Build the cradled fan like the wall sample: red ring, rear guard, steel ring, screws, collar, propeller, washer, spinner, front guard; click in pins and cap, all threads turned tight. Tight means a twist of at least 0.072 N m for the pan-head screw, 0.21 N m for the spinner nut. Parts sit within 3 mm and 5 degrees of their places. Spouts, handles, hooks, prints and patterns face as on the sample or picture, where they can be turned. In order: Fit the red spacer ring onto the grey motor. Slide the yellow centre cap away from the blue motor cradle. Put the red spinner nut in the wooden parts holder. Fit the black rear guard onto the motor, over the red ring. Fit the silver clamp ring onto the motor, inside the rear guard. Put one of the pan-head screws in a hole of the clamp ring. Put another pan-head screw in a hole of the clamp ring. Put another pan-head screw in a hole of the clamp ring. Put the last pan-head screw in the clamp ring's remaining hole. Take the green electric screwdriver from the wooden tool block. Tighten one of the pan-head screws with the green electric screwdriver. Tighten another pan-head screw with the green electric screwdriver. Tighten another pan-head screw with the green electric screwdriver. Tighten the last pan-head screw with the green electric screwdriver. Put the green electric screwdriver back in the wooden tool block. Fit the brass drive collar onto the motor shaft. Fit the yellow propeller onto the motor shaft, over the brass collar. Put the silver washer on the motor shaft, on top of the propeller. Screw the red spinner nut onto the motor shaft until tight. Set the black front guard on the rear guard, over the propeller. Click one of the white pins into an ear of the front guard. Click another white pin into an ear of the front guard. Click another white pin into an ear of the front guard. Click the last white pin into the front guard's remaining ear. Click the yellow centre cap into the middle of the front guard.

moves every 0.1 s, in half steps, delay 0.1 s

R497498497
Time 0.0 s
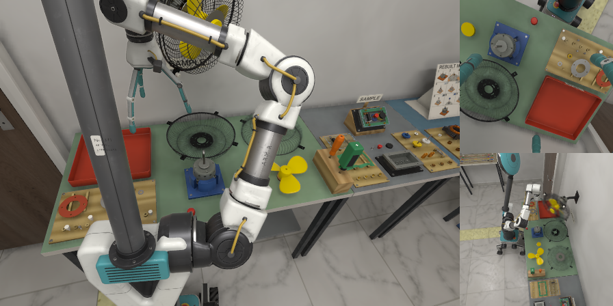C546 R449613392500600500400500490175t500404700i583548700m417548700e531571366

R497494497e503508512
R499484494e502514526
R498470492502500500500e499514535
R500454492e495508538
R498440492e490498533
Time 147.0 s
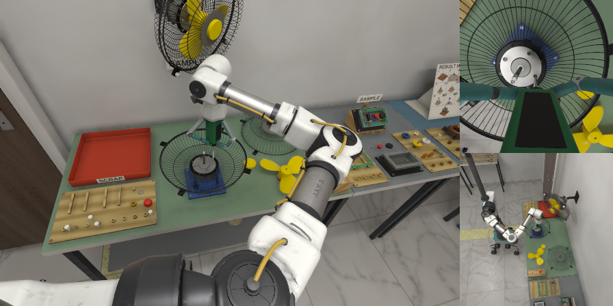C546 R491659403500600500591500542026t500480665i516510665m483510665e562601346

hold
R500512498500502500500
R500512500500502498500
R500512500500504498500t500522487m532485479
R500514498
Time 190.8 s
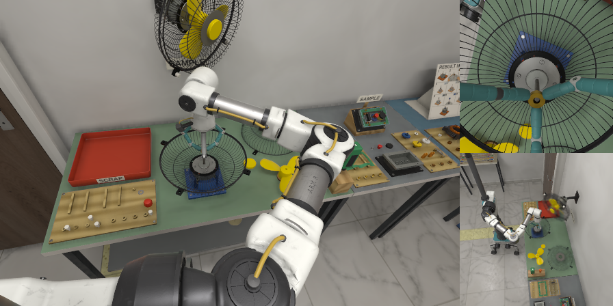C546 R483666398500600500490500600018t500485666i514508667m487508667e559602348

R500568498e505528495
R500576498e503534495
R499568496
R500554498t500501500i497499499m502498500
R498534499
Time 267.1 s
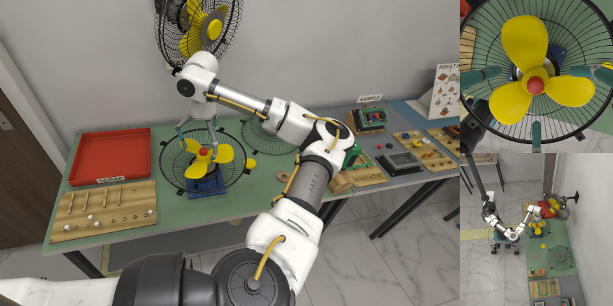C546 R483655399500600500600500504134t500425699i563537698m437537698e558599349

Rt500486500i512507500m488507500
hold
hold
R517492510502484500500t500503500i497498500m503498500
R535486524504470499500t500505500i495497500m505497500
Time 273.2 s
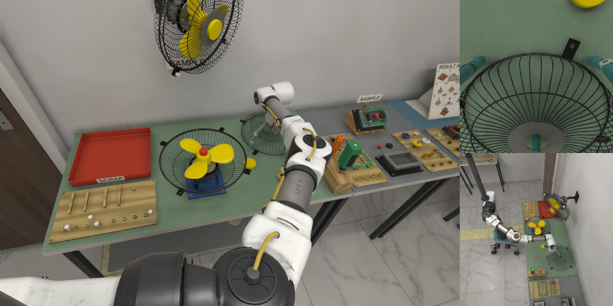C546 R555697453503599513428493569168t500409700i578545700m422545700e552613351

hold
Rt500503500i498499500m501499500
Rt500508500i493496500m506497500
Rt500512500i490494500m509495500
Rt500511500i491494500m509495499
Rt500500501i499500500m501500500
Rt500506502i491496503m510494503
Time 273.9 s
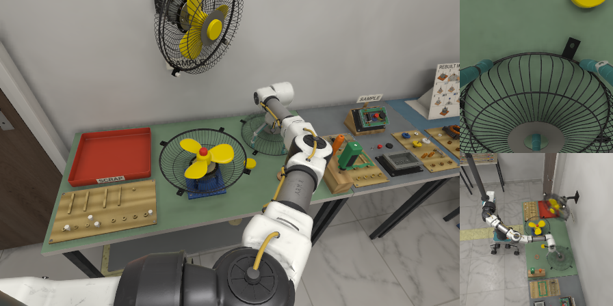C546 R555698453503599513428493570147t500421699i568539700m429541699e552613351

Rt500515502i480490503m521487504
Rt500519502i475486503m526485504
R499494496
R499480496i477489502m526484504
R499462494e508482500
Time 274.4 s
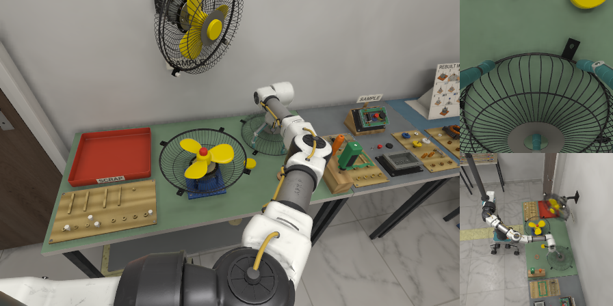C546 R554697453503599513428493570143t500423701i566536701m430541700e552613351

R495436489i477492502e525468492
R488416476
R478402454502498500500
R471394433502496500500i477493502m525483504
R464392416502494500500
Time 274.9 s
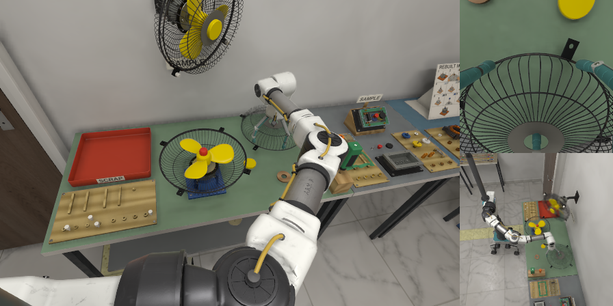C546 R553685449503599513428493569143t500424701i566536701m429541700e558608348

R460390407502492500500
R455392404i478493501m527484503
R453392403500492500500
R450396401e551466450
R444402401500492500500e543468456
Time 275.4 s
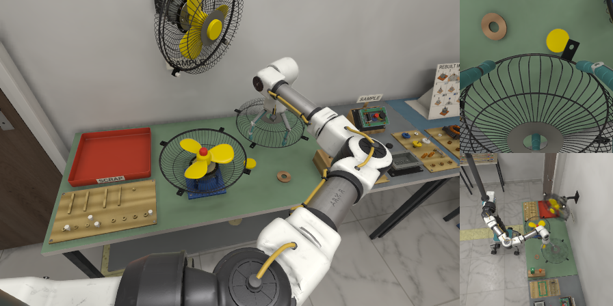C546 R545664432503599514425493566143t500424701i564537701m428541700e574601336

R433414397e537470460
R422426398500492500500i478494501
R412440397500492500500
R402454399500492500500
R394470401500492502500
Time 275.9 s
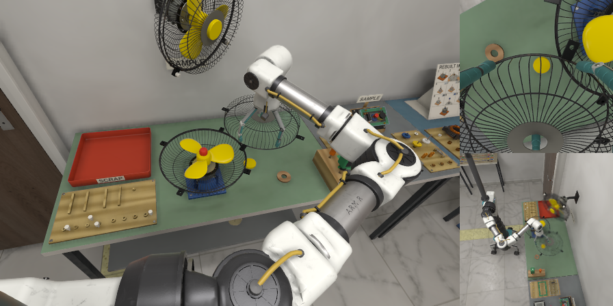C546 R531649412503599514422493562143t500424701i564537701m428541700e582595329

R389482404500494500500
R386490407500494502500e490496511
R384494408500494500500e484494518
R384496408500492500500t499516502i477495502m527485504e477490524
R384496408500492500500t499516502
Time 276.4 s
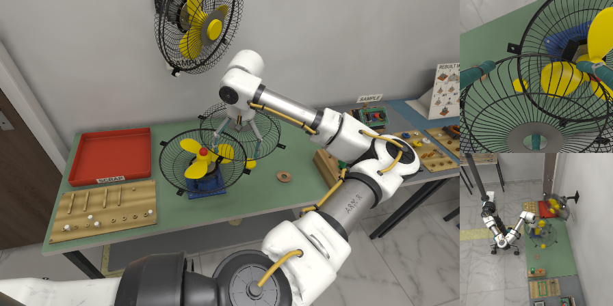C546 R509647394502599514420493559143t500424701i564537701m428541700e581594330

R384496410500492500500t499515501m527485503
R386498409500494502500t498514501
R396504417500494502500t498514501i478493501
R409512428t498514502
R435526446500496500500t498513502
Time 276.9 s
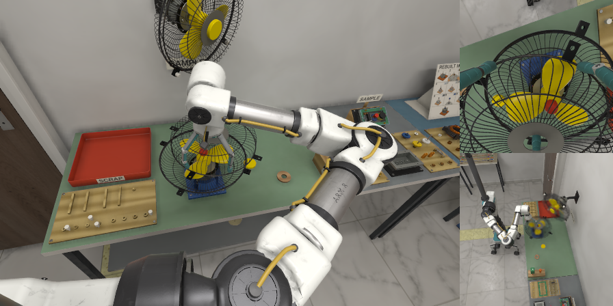C546 R488647377501599514417493555143t500426701i564539701m427542700e573592338

R459536467t498513502m528485504
R479530483t498514502
Rt498514502i479493502
R497504495t498513501
R499500496502500501500t498513501
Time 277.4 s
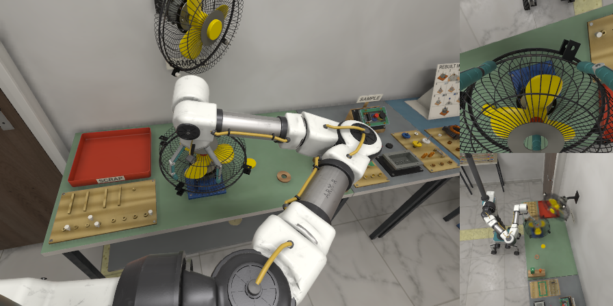C546 R481653372501599514416493554143t500425701i564539701m428542700e568595342

Rt498513501
Rt498513501i479494501
Rt498513501
R498506500502498500500t498513502
R499516504500498498500t498513502i479494502
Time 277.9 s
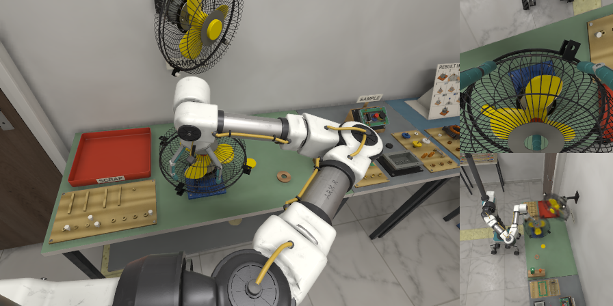C546 R481653372500599514416493554143t500426701i564539701m428543700e569595341

R500522506t498513502
R500520506500498498500t497513502
Rt497513501
Rt497512501
Rt497512501
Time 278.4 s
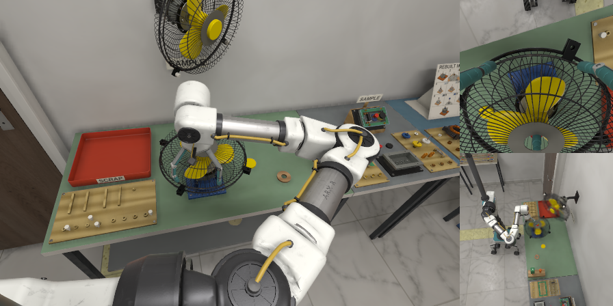C546 R481657373501599512415494553143t500426701i565539701m428543700e568597342

Rt498512501i479495501
Rt498512501
Rt498512502
R498498499t498509501i481497501m525487503
R498502499t498506501i486499501m520490503
R498506499502500501500t498503501i490499502m516492503
Rt499502500i492499501m514493502
R500502498t499501500i494500501m512494502
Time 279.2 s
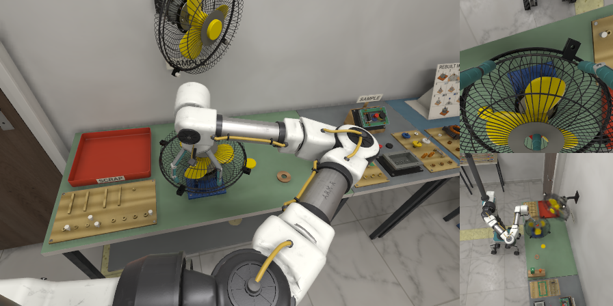C546 R481658373501599513415494553144t500424701i565539701m428543700e568598342

R500498498t499500500i495500501m510495502
Rt499500500i496501500m509496502
Rt499500500i496501500m508496502
Rt499500500i497501500m507496502
R498496499500500500500t499500500
Rt499500500m506497501
R498498499i498500500m503498500
Ri499500500m500501500
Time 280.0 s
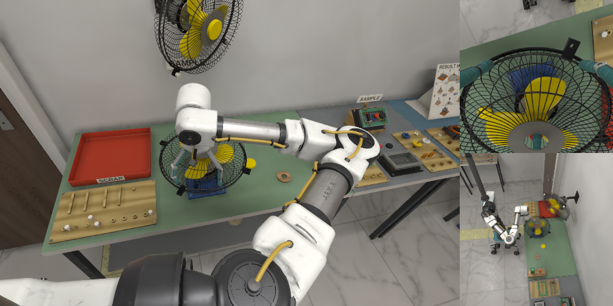C546 R481659374500599513415493553147t500422700i567539701m429542701e569598341

R499492496t500499500i501500500m499501500e507490494
R499480496t500498500i501501500m498501500
R500464498t500498500i502502500m498501500
R497450497t500498500i502502500m498501500
R498436499t500496500i504502500
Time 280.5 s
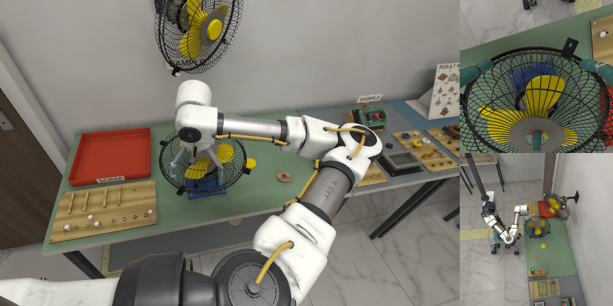C546 R481656374500599513415493553152t500419700i570541700m426544700e569596341

R497426497t500496500m500499500
R497434497t500497499i503501499
R497454497i502501499
hold
Rm499500499
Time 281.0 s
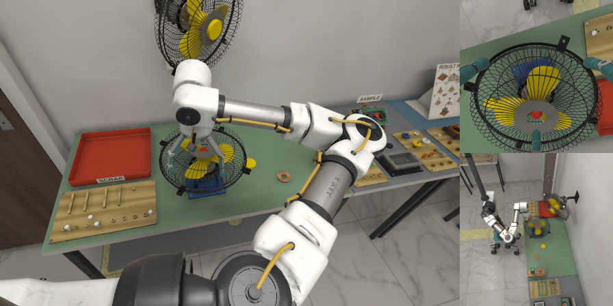C546 R481644373500599513415493553158t500414699i574543700m426543700e568590342

hold
hold
R481498490498496499500t500503500i497499500m502499500
R461498485498490499500t500509500i492496500m507496500
R441498478498486499500t500512500i490494500m511494500
R427498473497482497500t500512500i490494500m511494500
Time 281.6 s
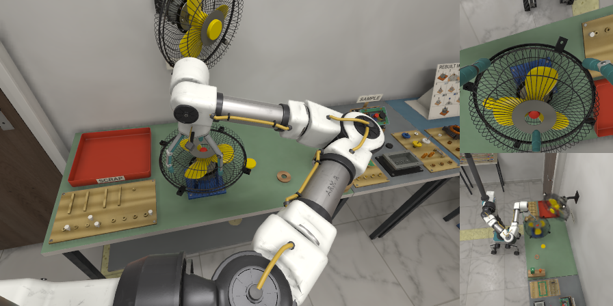C546 R479644373500599512414494551150t500419699i570541700m429541699e566590343

R418498469495480497500t500512500i490494500m511494500
R412502469495478497500t500512500i489494500m511494500
R407508468496476499500t500512500i489494500m511494500e427494539
R409518467496474499500t500512500i489494500m511494500
R417534467494472500500t500512500i490494500m511494500
